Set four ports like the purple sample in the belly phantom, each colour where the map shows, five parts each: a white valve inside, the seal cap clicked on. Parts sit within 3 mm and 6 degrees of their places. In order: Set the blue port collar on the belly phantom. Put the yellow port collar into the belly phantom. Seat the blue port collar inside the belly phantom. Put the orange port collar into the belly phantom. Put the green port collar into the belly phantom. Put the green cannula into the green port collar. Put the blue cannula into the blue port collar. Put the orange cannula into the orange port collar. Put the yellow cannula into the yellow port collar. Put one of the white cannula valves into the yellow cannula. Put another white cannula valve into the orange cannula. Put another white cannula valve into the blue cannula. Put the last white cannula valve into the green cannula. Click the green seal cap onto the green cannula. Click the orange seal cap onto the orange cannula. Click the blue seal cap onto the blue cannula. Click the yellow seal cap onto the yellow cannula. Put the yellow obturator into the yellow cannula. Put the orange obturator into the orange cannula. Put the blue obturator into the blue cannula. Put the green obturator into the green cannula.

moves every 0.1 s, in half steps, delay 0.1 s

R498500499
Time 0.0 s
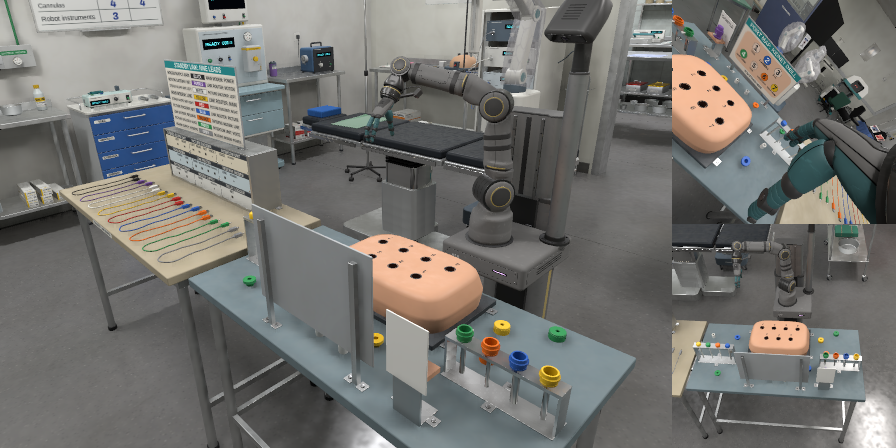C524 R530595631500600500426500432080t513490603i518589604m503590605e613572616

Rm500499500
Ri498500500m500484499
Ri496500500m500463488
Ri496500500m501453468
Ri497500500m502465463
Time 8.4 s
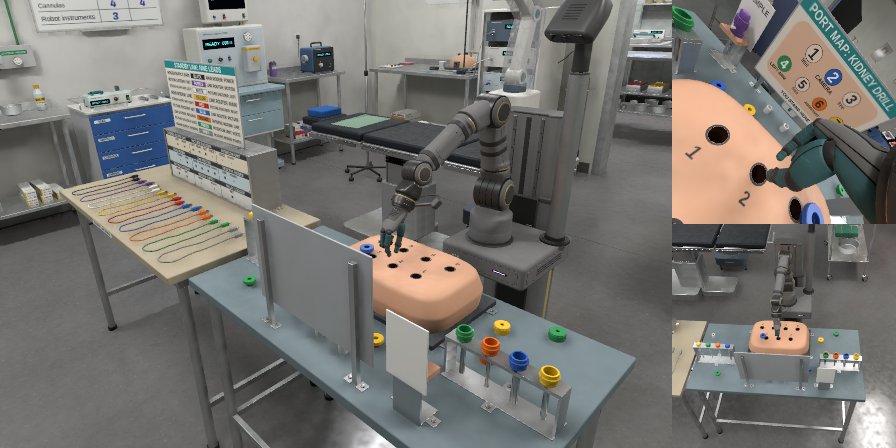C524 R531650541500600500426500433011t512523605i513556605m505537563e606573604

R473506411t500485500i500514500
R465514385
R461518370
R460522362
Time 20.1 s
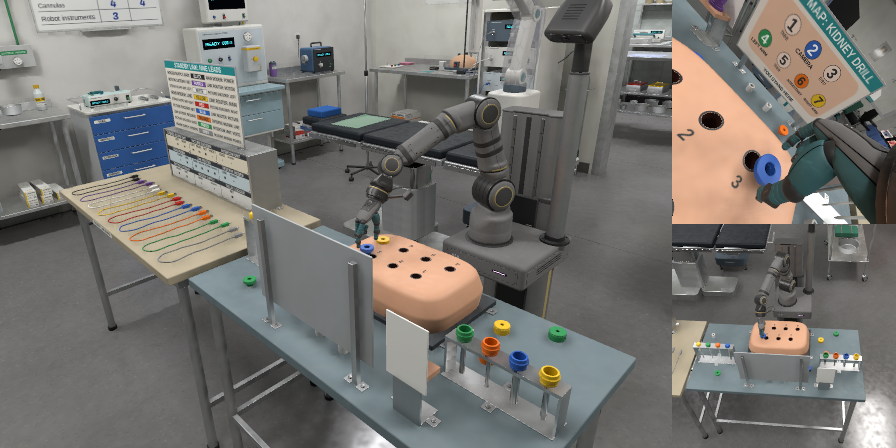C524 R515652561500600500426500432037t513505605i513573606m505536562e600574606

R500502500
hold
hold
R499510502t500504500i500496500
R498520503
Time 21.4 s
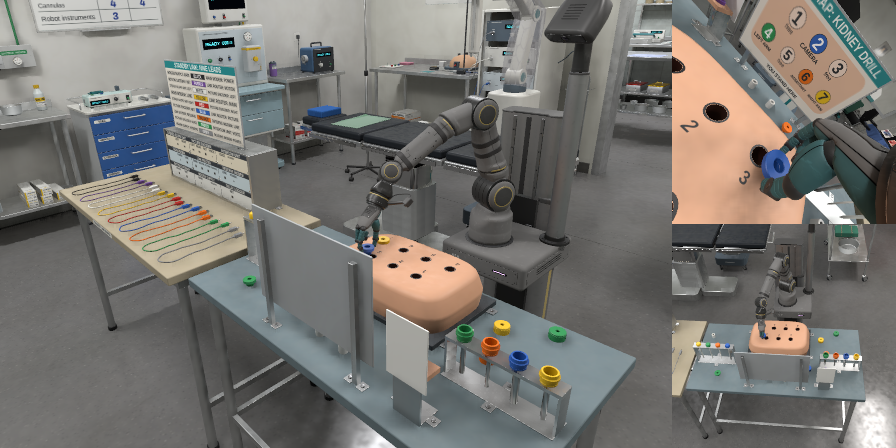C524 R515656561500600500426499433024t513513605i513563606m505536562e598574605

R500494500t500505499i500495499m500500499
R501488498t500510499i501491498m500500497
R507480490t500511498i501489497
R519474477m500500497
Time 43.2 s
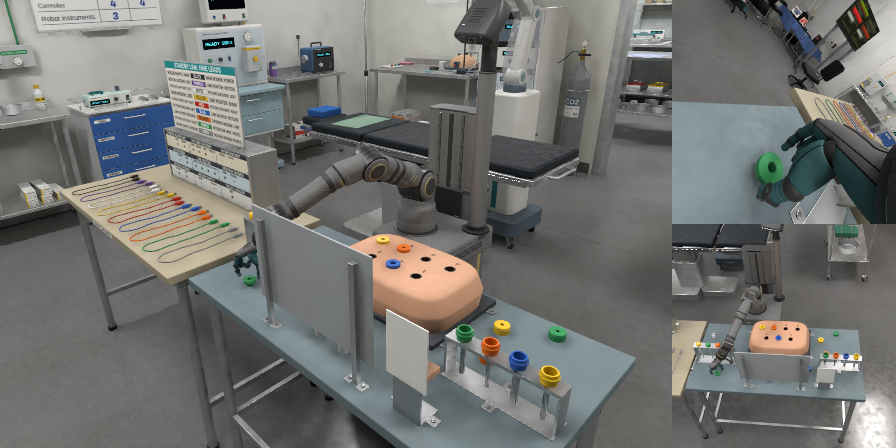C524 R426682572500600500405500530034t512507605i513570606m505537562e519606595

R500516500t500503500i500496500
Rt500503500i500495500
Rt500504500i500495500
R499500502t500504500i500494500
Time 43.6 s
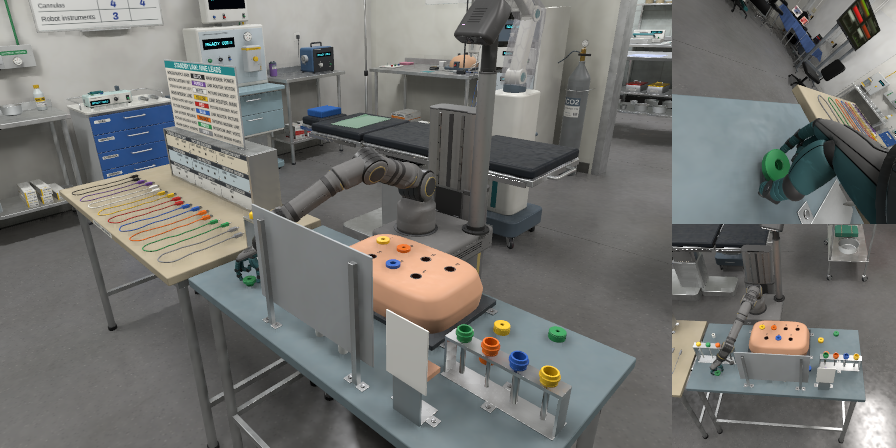C524 R426685571500600500405500530029t513510605i513566606m505537562e518608595

Rt500504500i500494500
R500498503t500504500i500494500
R502492501t500503499i500496499
R500484500t501507499i501493498m500500499
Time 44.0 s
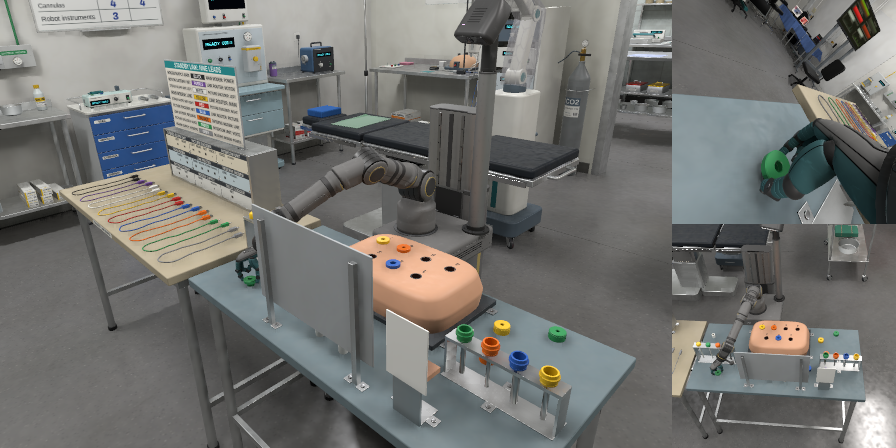C524 R426685572500600500405500530024t513512605i513561606m505537562e518608595

R500466500500498500500t501511498i502489497m500500497
R500442500500494500500t500512499
R499408502500486500500t501512498i501489498m500500497
R502380501500478500500m500500497
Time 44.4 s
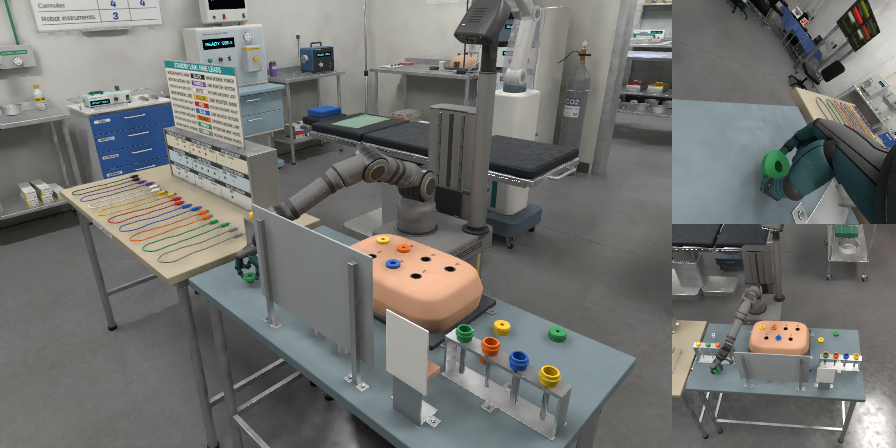C524 R426681571500600500404500529022t513513604i513560605m505537559e519605595

R514360498500468500500
R534356495500462500500m500500497
R564368487500454500500
R593388479500450500500
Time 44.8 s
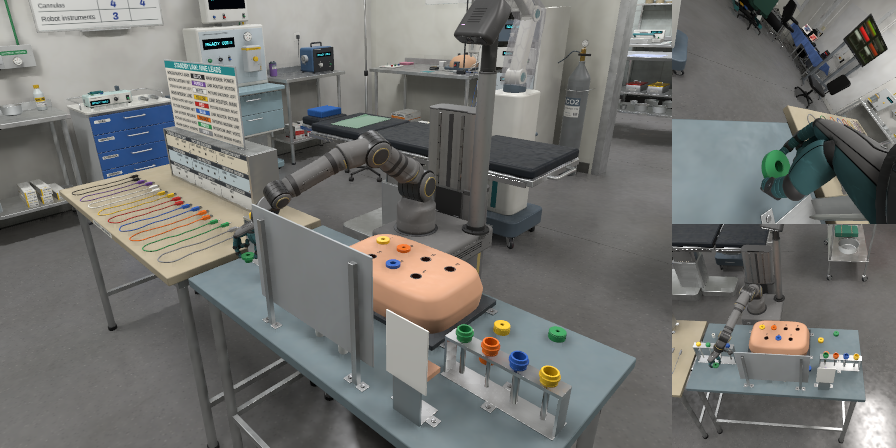C524 R427662571500600500401500516022t513514604i513560605m506537556e523595602

R620418472500448500500m500500498
R636446466501448498500
R648472464501446498500
R653488464501446498500
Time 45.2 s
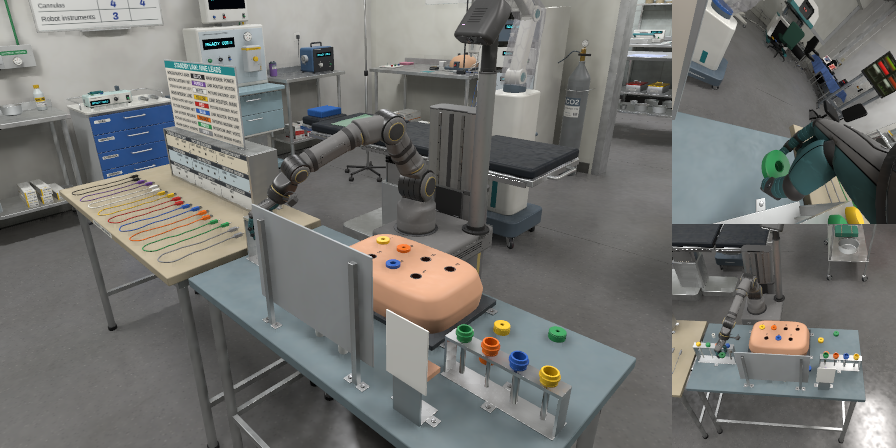C524 R443647567499600500401499489022t513514604i513560605m506537554e535582611

R656498463501446498500
R656502463500446497500
R655502465500446497500
R654502462500446497500
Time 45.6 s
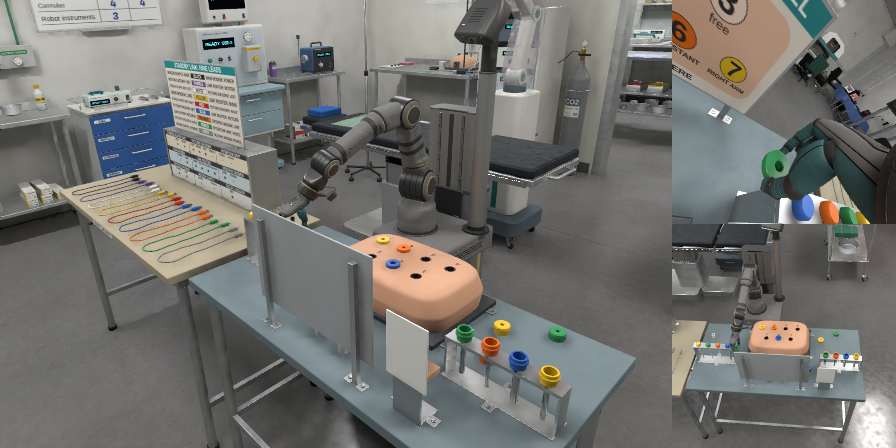C524 R466646561499600500408499462022t513514604i513560605m506537553e547574621

R654502462501448498500
R654504462501448498500
R655504465501448498500
R655504465500446497500
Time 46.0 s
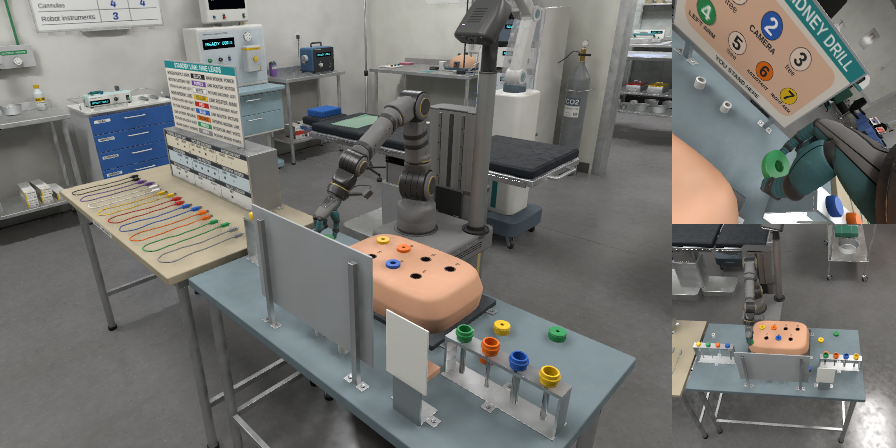C524 R489646555499600500422499438022t513514604i513560605m506537553e555572631

R655502465500446497500
R654502462500446497500
R654502462501446498500
R654502462501446498500
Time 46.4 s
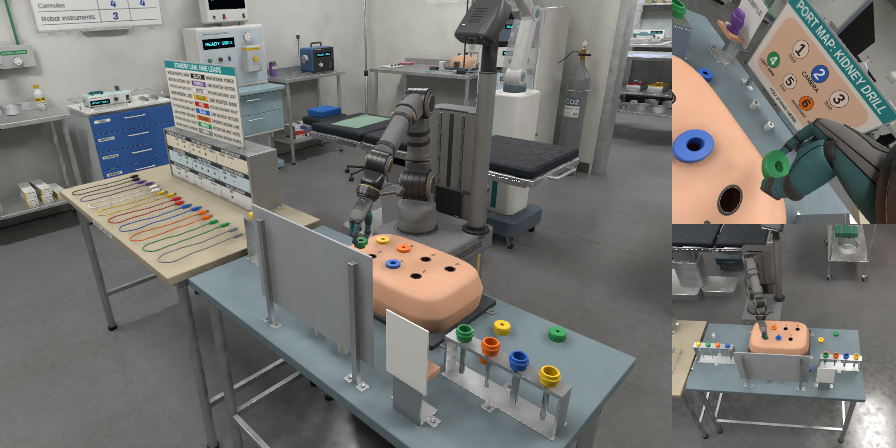C524 R513646549499600500442499419022t513514604i513560605m506537553e560572638

R656502463501446498500
R656502463500448497500
R653504464500450497500
R653504464500454497500
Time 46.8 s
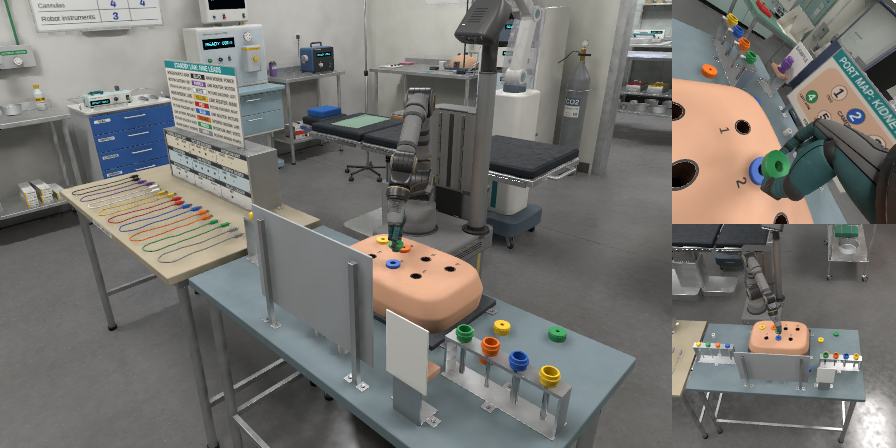C524 R536646543499600500467500406022t513514604i513560605m506537553e561572640

R648506464501460498500
R635508468501466498500
R605518475501476498500
R572528483
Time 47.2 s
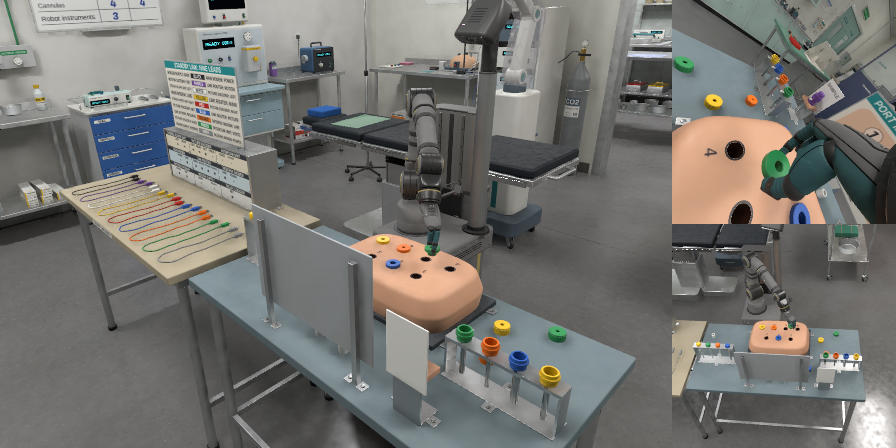C524 R559647537499600500489500401022t513514604i513560605m506537553e561572636

R538532493498492499500
R517530497
R504522501
R500516500
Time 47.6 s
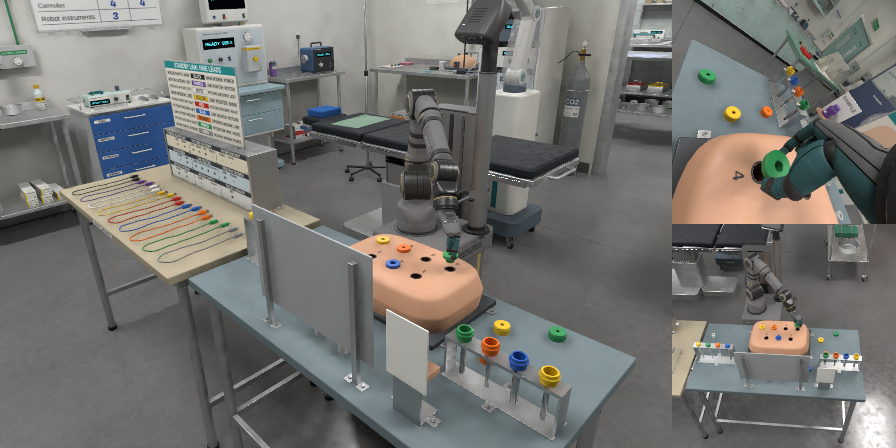C524 R568652535500600500496500400022t513514604i513560605m506537553e561572632

hold
hold
R497502500
hold
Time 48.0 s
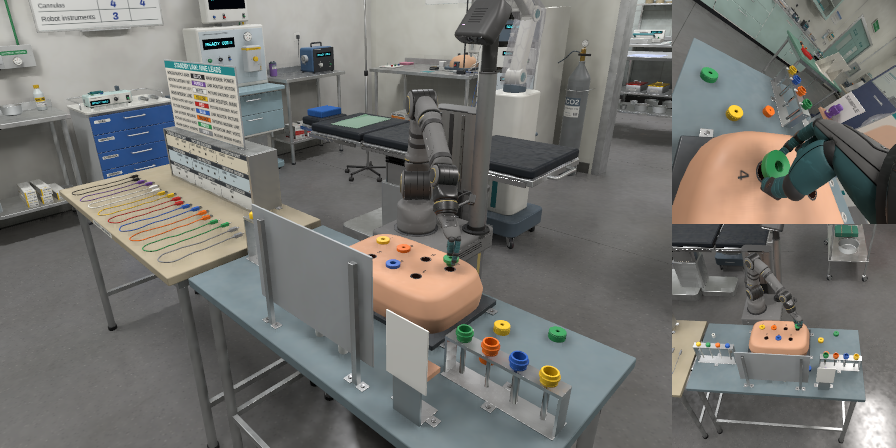C524 R568654535500600500496500400022t513514604i513560605m506537553e561572631

hold
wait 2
R498504499
R497508498
R497512498
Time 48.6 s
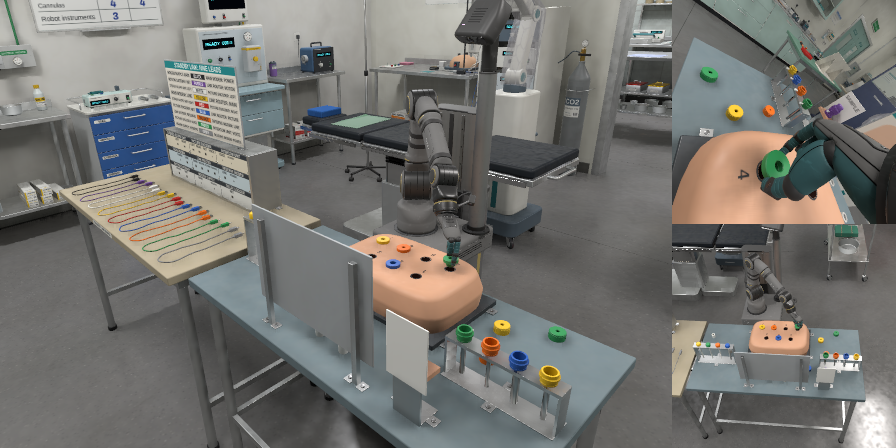C524 R568654535500600500496500400022t513514604i513560605m506537553e561572631

R497514498
R497514500
R497514500
R497514500
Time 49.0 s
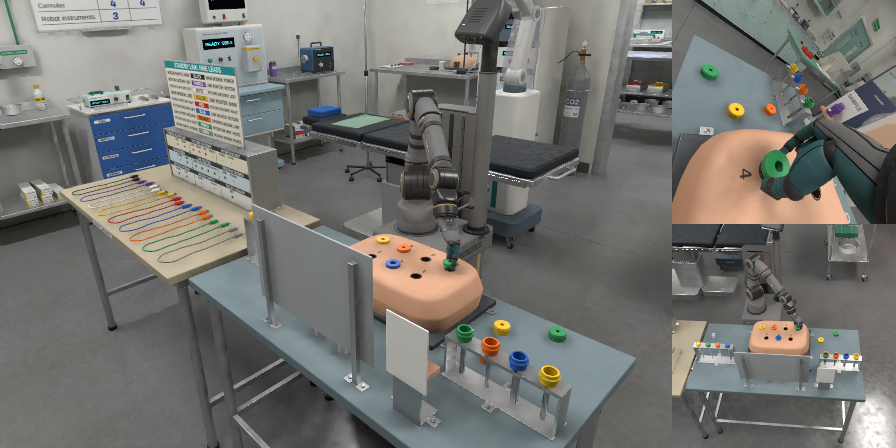C524 R568656535500600500496500400022t513514604i513560605m506537553e561572630

R497514500
R497514500
R497514500
hold
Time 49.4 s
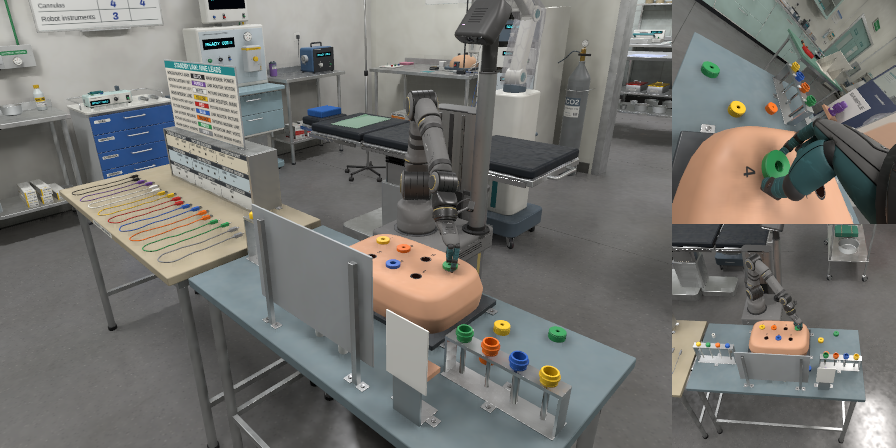C524 R568659535500600500496500400022t513514604i513560605m506537553e560572629

R500506500
R497498500t500511498m500501499
hold
R497498500
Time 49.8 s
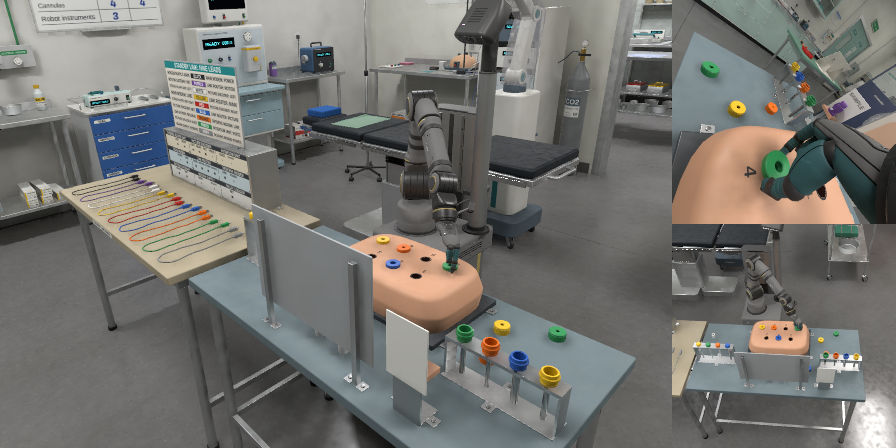C524 R568659535500600499496499400022t513514604i513560605m506538553e560572628

hold
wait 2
Rt500506500i501494499
R500498500t501500500i500499500
Rt500499500i500501500
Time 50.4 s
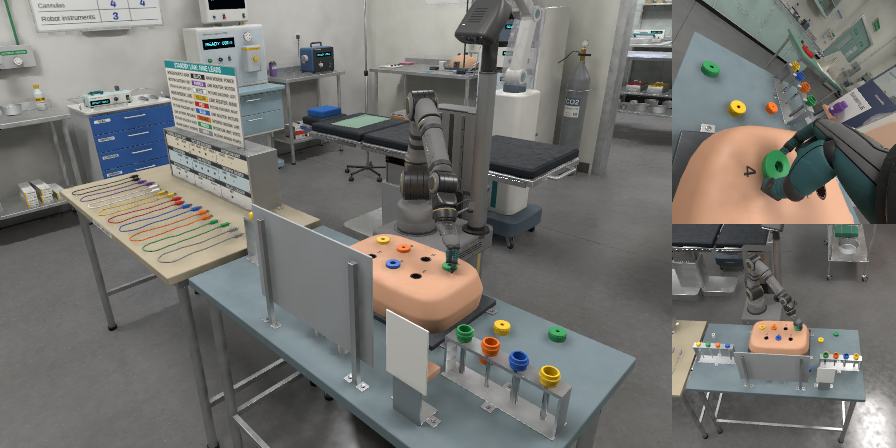C524 R568659535500600500496500400023t512513604i513560605m506538553e560572628

R499496502t500499500i500502500
R497492500t500498500i500502500
R497484500t500497500i500503500
R497472500t500492500i500510500m500499504
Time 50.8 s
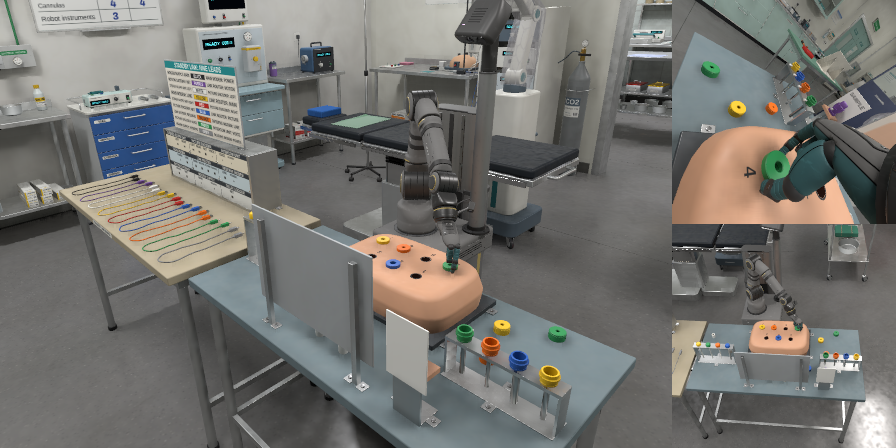C524 R568659535500600500496500400026t513511604i513562606m506538553e560572629

R499460502t500494500m500498506
R499452502t500497500m500498506
R499452502m500500505
R498464499t500501500m500501504
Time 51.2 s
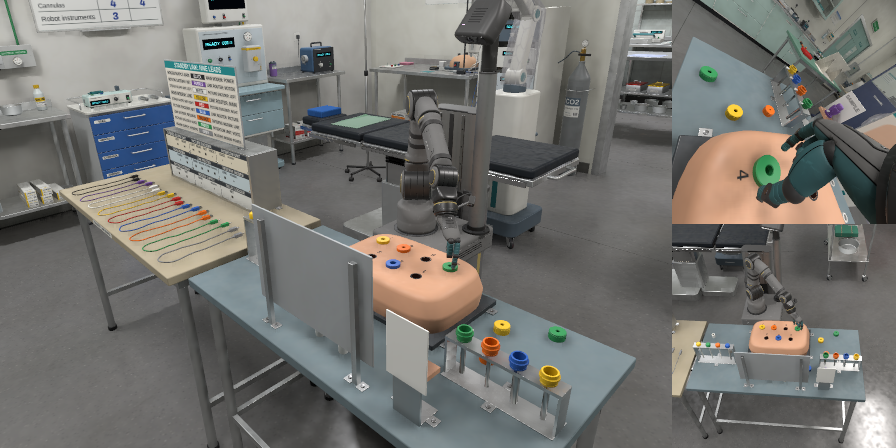C524 R568654535500600500496500400036t512505604i513572606m506536558e561572631

hold
hold
hold
hold
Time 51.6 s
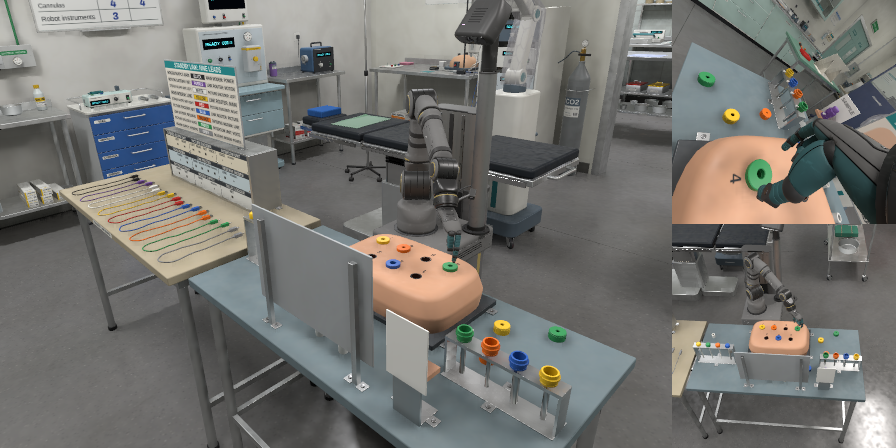C524 R568649534500600500496500400036t512506604i513572606m506537562e561572633

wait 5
B500502500
B499509500
B498519500
R500500497 B497530500
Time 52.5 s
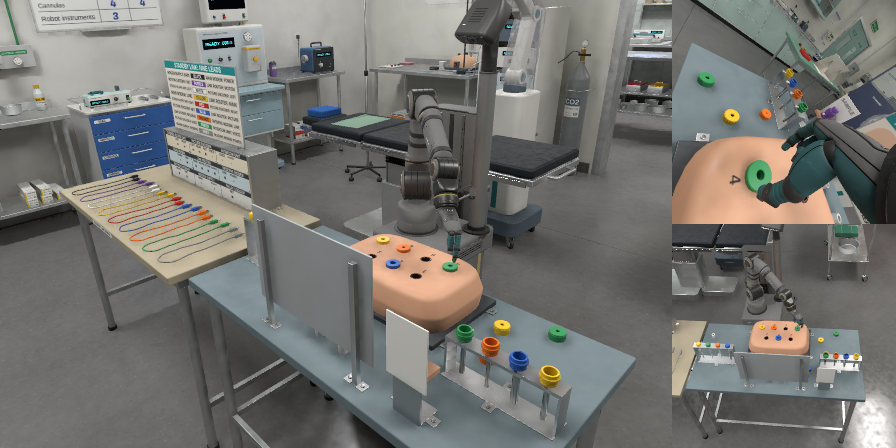C524 R569649534500600500496500400036t512506604i513572606m505537562e562572632

B497540500
B496548500
B495556500
B494562500
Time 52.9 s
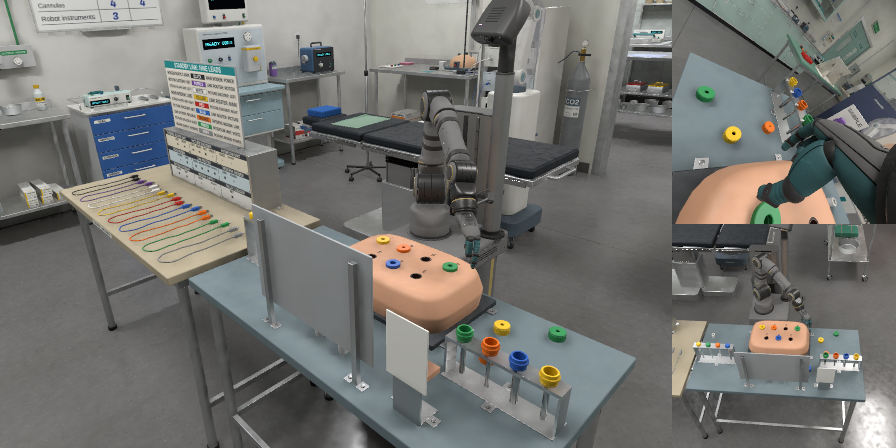C524 R580649524500600500496500400036t512506604i513572606m506537562e573572622

B494568500
B494571500
B494573500
B494573500
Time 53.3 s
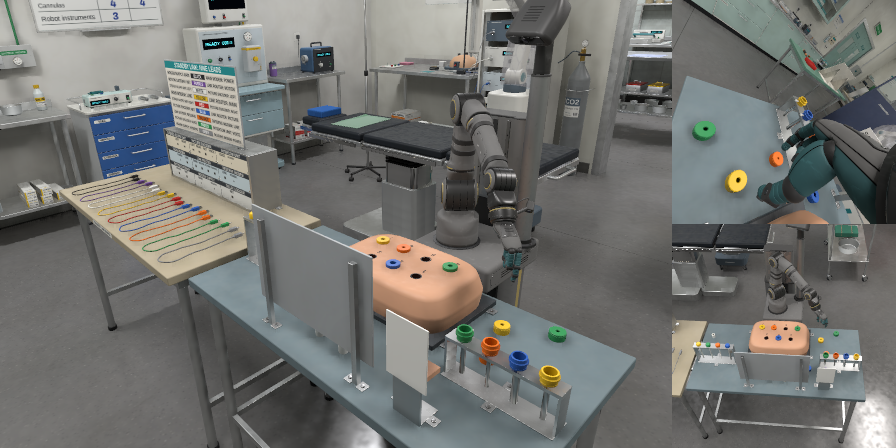C524 R600649505500600500496500400036t512506604i513572606m505537562e593572604

B494572500
B494570500
B494565500
B495559500
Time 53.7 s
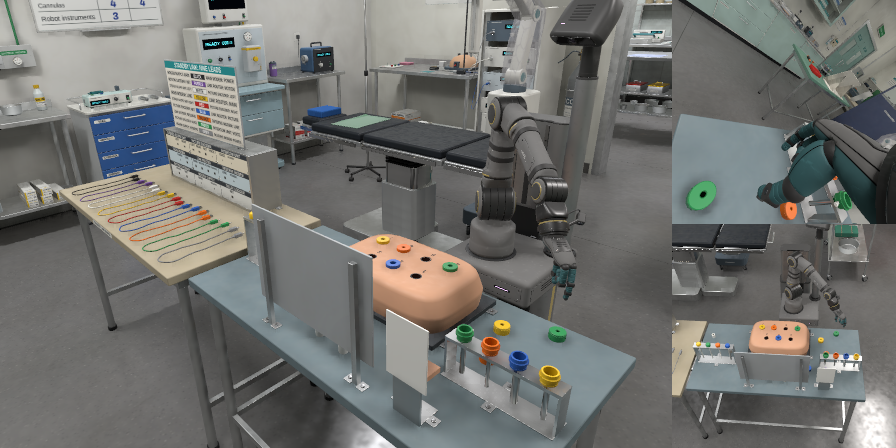C524 R621649485500600500496500400036t512506604i513572606m505537562e614572584

B496551500
B496543500
B497534500
B498524500
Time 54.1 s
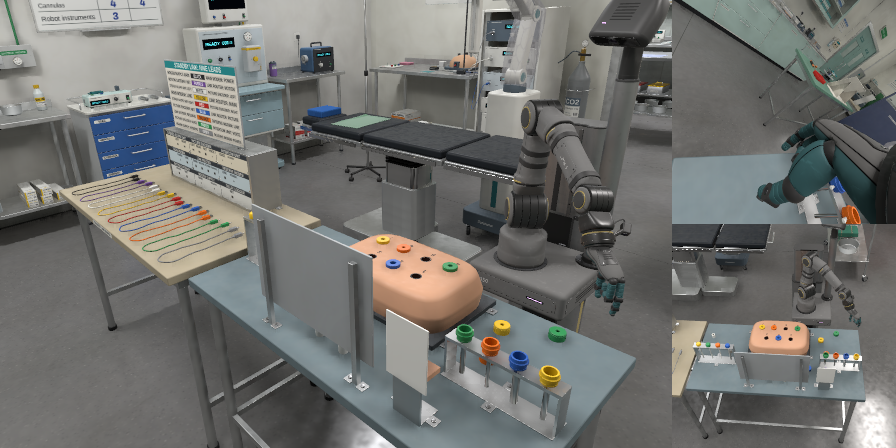C524 R637649471500600500496500400036t512506604i513572606m505537562e630572570

B499513500
hold
hold
hold
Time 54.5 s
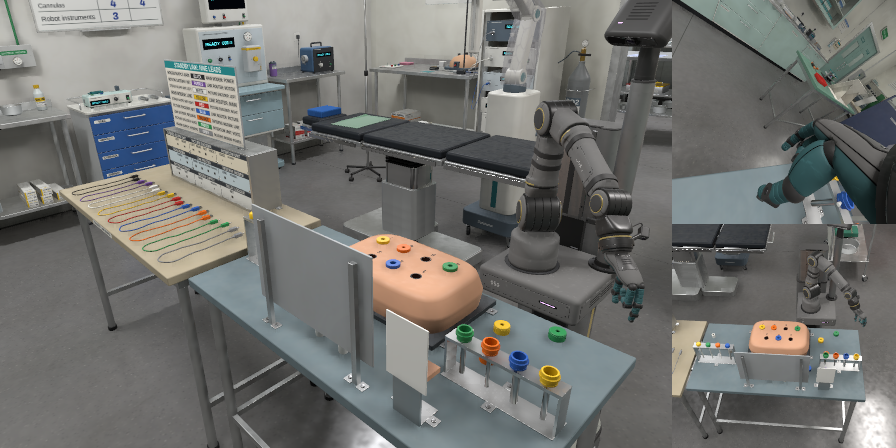C524 R642649466500600500496500400036t512506604i513572606m505537562e635572565

hold
hold
Rt500498500i501503500m500499504
Rt500493501i503508501m499502519
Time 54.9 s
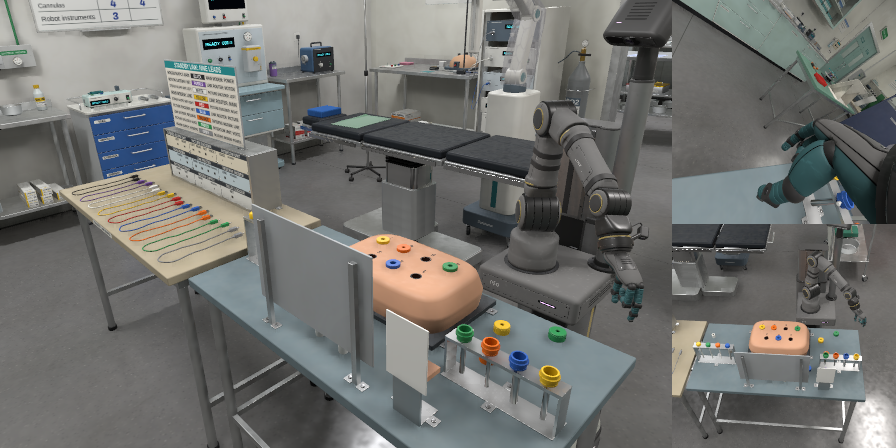C524 R642649466500600500496500400036t512506604i513572606m505537562e635572565

Rt500488500i505513500m498521536
Rt500486499i505511499m499541537
Ri505508498m501549523
Rm502532507
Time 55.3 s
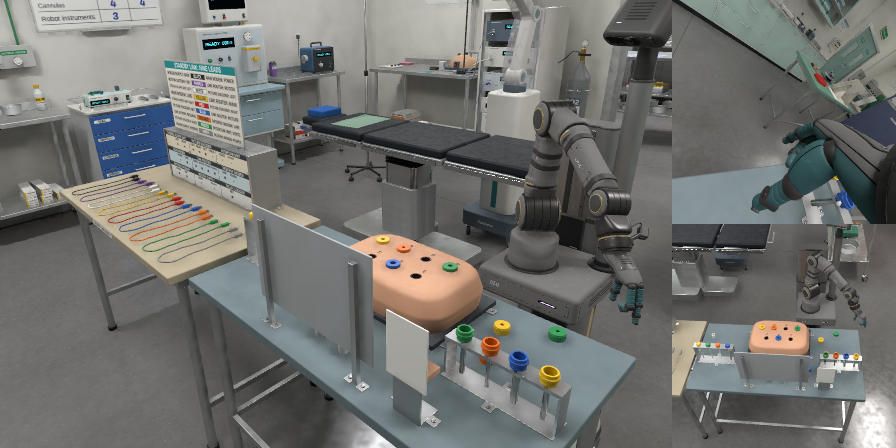C524 R642649467500600500496500400062t512495605i517585606m503554598e635572565

Rm501517500
Ri500502499
hold
hold
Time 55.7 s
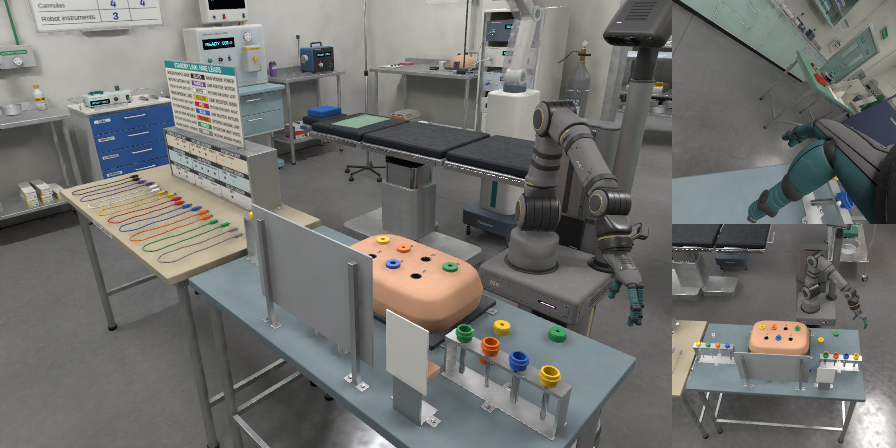C524 R642649467500600500496500400080t512490603i520587605m505589605e635572565

Rm500501500
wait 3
R493494500t500508501i500499500m500496500
R483488500t500513501i500493500m500491500
R454488498t500514501i501491500m500488500
R424492499t500505500m500488500
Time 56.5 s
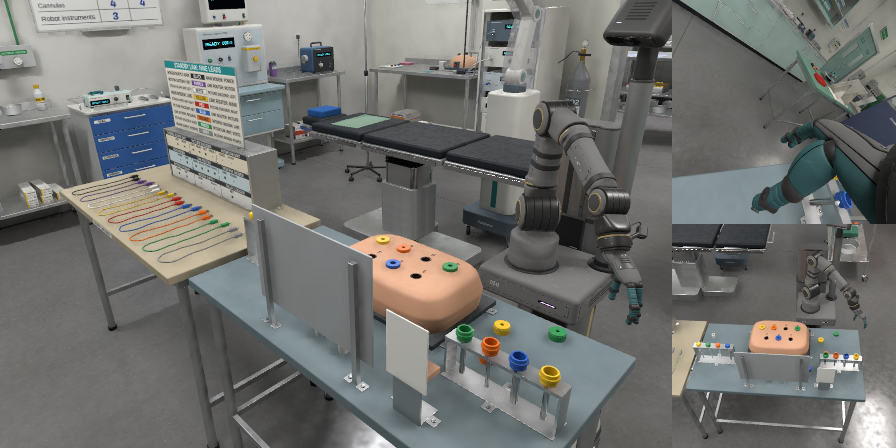C524 R641648466500600500496500400070t512499604i519580607m505583605e635572565

R390498498t500505500i500498499m500495500
R366500496i500498499m500495500
R352502496i500497500
R346504496t500505500i500499500
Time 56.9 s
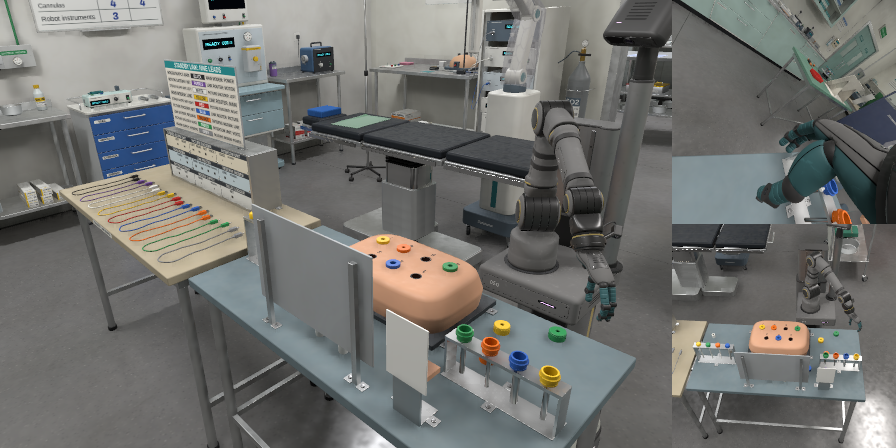C524 R625648466500600500496500400056t513506604i520575605m505574605e634572565

R344504497t500501500i500498500
R345506498t500499500i500499500
R344506497t500498500
R346506496
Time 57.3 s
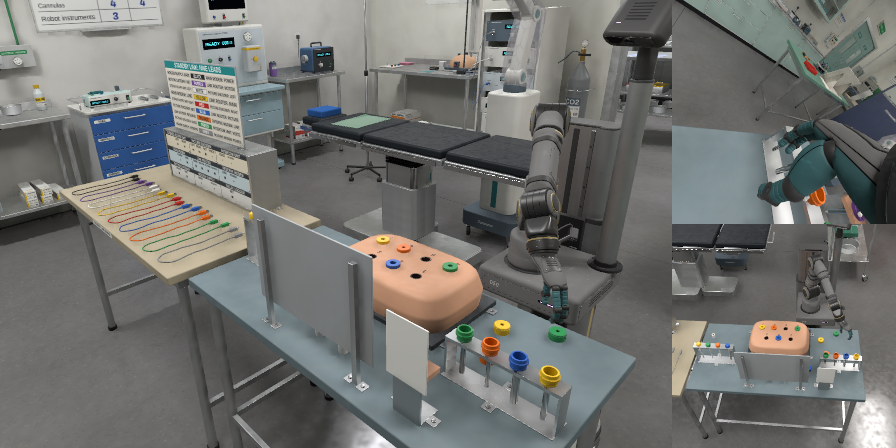C524 R602649466500600500496500400053t512507605i520573605m505573605e630572560

R345506495
R346506496
R352506498
R367508499
